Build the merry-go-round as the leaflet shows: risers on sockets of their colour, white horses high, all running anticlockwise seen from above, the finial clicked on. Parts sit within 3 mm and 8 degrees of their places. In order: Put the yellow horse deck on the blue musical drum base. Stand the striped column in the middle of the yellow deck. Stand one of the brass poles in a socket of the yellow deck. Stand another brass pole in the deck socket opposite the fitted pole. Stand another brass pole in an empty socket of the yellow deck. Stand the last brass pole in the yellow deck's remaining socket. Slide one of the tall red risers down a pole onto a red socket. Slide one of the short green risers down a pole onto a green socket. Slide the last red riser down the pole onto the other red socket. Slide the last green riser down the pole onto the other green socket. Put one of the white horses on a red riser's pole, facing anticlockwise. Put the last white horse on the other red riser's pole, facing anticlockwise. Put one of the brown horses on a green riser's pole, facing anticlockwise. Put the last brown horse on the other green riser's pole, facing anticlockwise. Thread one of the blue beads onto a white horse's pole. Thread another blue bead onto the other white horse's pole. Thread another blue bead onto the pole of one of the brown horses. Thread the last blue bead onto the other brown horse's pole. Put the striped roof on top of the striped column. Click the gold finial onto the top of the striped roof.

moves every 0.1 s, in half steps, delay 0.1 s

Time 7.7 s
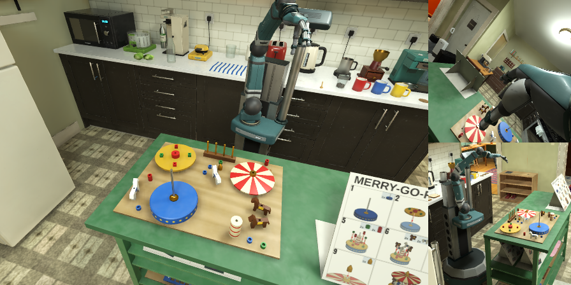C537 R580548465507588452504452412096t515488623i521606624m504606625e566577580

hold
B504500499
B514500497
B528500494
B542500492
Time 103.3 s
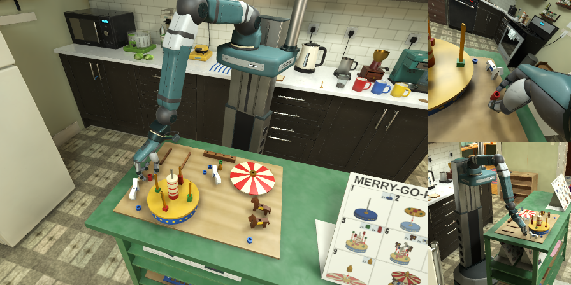C537 R445652397514597478415500447015t515526624i515568626m506543574e482521452

Rt500505500i500494500
hold
Rt500505500i500493500
Rt500504500i501493500
Rt500504500i501493500
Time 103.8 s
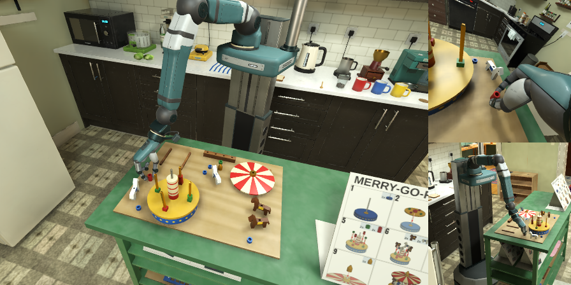C537 R445652397514597478415500447006t516531624i515562626m506543574e482521453

Rt500504500i501493500
Rt500502499i500496498
Rt500506498i501492497m500501498
Rt501511496i502489495m500500497
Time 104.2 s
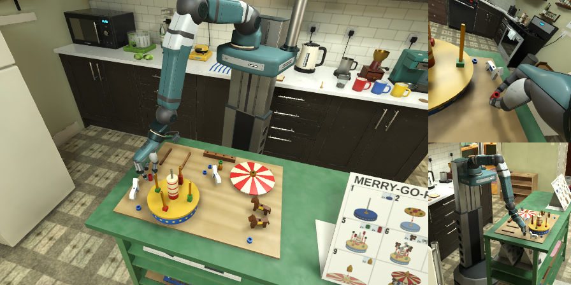C537 R445652397514597478415500447004t515531625i516558626m506543574e482521453

Rm500500497
R501486498t501512497m500500497
R502464497m500500497
R509438487500498500500m500500497
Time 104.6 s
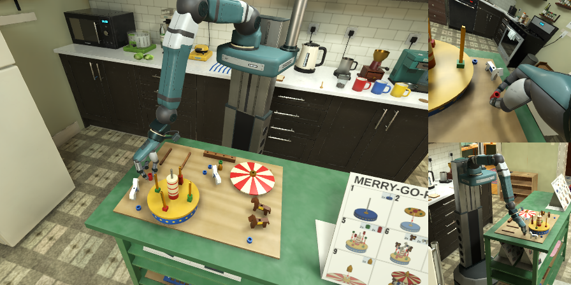C537 R445650396514597478415500447003t515532624i516557625m506544570e482520453

R515418471500496500500t501511497m500500497
R519412458500492500500
R522412447500490500500m500500497
R524414441500490500500
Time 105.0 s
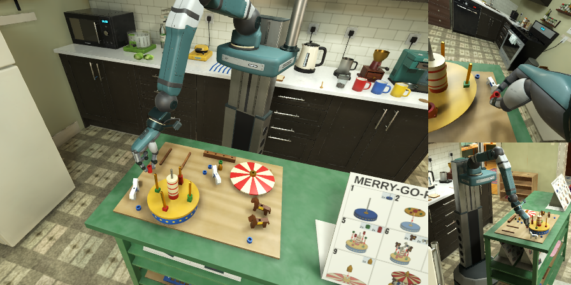C537 R448634390514597479417500444003t515533624i516557625m506544567e486508453

R526416438500490500500m500500497
R528420434500490500500
R529424430500490500500
R532438422500488500500m500501498
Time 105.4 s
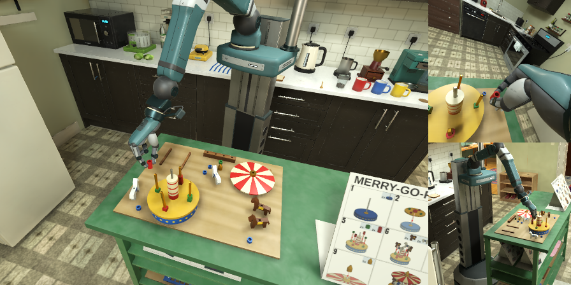C537 R453617378516597480421500438003t515533624i516557625m506544564e493498454

R537458414500488500500
R535492420500488500500
R530530438500492500500
R522544464500494500500
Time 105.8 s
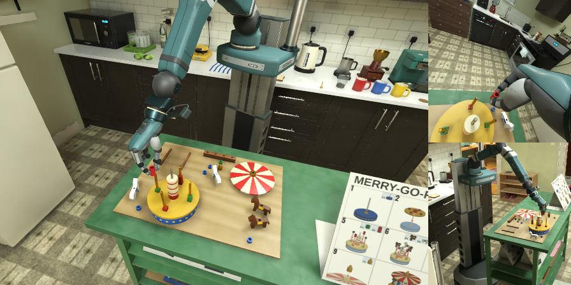C537 R460611362517597481427500432004t515533624i516557625m506545562e499498450

R510528485
hold
hold
hold
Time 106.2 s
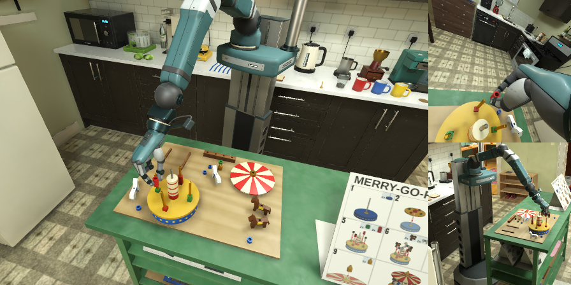C537 R462616359518597482428500431004t515533624i516557625m506545562e499504447

hold
R512508493500498500500
R521514490500496500500
R521514490
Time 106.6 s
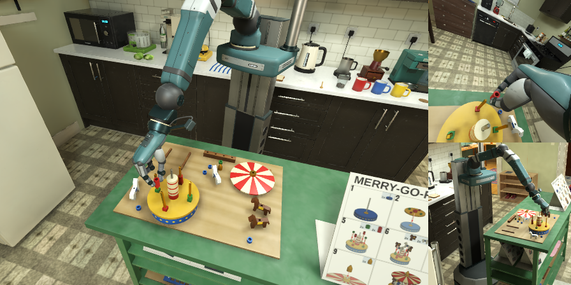C537 R463617358518597482429500430004t515533624i516557625m506545562e500505446

R513510492500498500500
R506508495t502511497i501490497
R501512498
R498512499
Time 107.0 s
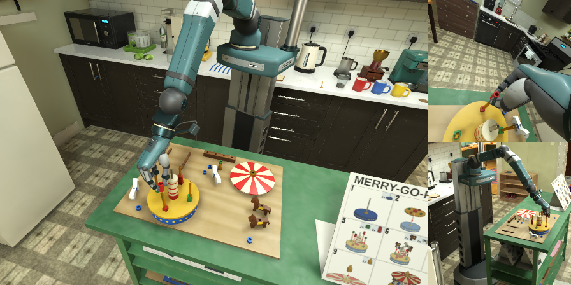C537 R466619356518597482430500429004t516533624i516558626m506545562e501507445

R498512499
R498510499
R500510500
R500506500
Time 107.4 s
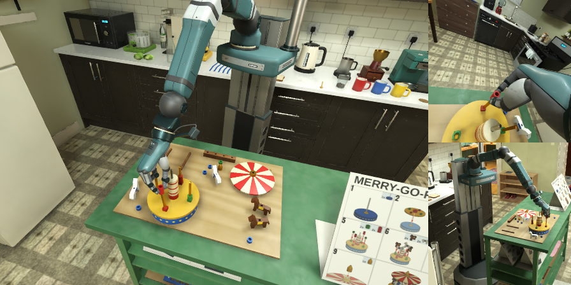C537 R465622356518597482430500429003t516533624i516558626m506545562e500509444

hold
hold
R506510499502494504500
R512522496505488506500
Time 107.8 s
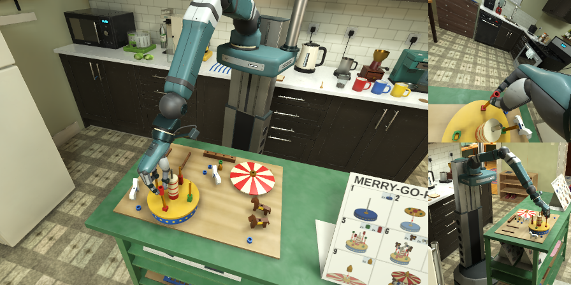C537 R465623356518597482430500429003t516533624i516558626m506545562e500510444

R512538496505488506500
R507546497
R502544501502498501500
R500532500
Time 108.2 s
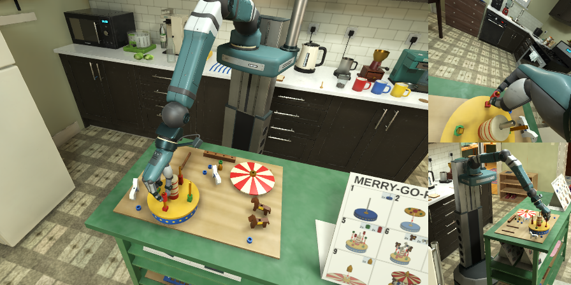C537 R467631356516598486435500424003t516533624i516558626m506545562e500515442

R500516500
hold
hold
hold
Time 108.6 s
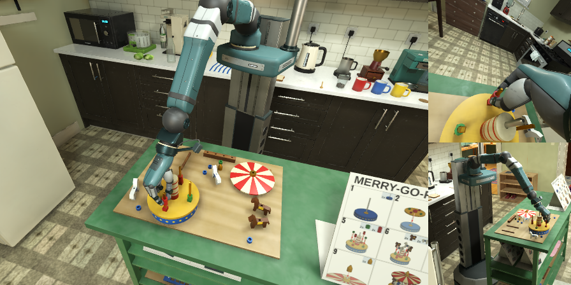C537 R467634356516598487435500424003t516533624i516558626m506545562e500519442

hold
Rt501508498i502492498
R500498500t500503499i500497499
R500494500t500499500i500501500
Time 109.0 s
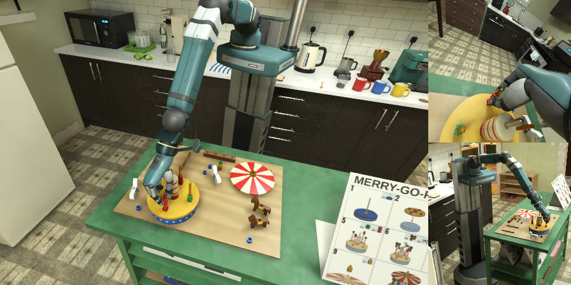C537 R467634356516598487435500424004t516533624i516558626m506545562e500518442

R499488502t500497500i499503500
R499472502t500495500i499505500
R502450504t500494500i499508499m500499505
R514426512503498499500t500497500i500505499m500499504
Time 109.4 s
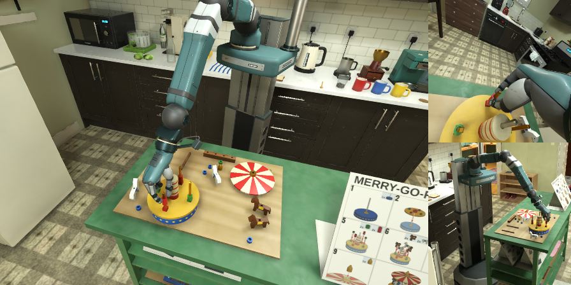C537 R467628356516598486435500424011t516528624i515563626m506544563e501514443

R527414528504498498500t499500500m500499507
R545434551508496496500m500500504
R561464573513496495500
R570492585516494494500i500499500m500500502
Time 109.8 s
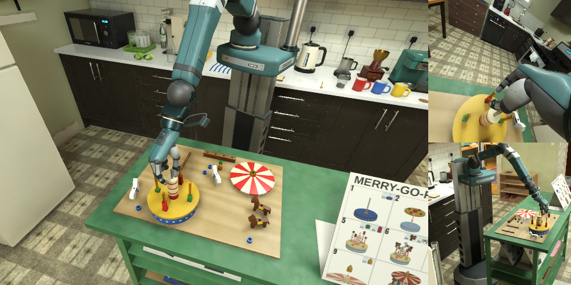C537 R474616363518598490436504423012t515528624i515566625m506543569e504500447

R571506587516494494500m500500502
R571514590516494494500m500500502
R568516592516496494500m500500502
R565520593515496493500m500500502
